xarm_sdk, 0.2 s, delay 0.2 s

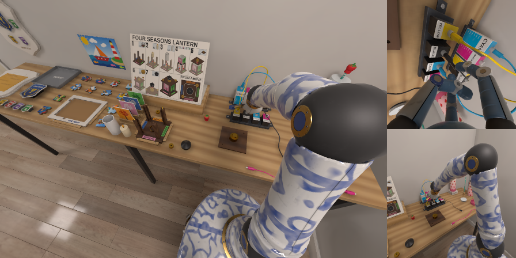R 602 38 121, 65 -10 -76, 74 -14 65, 26, tips 0 29 102, 15 9 146, -15 9 146. Base. Camera 13 171 630, 59 16 -79, 27 -96 0
arm.set_servo_cartesian([602.3, 38.3, 120.8, 139.2, -0.9, 80.2])
arm.set_gripper_position(158)
arm.move_thumb(0.0, 28.8, 102.3)
arm.move_index(15.5, 8.6, 146.0)
arm.move_middle(-14.8, 8.6, 146.4)
base.move(0.0, 0.0, 0.0)

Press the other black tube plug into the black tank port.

arm.set_servo_cartesian([562.7, 13.9, 187.0, 153.1, 5.5, 84.6])
arm.set_gripper_position(155)
arm.move_thumb(0.0, 28.9, 102.2)
arm.move_index(14.5, 8.6, 147.0)
arm.move_middle(-15.6, 8.1, 145.7)
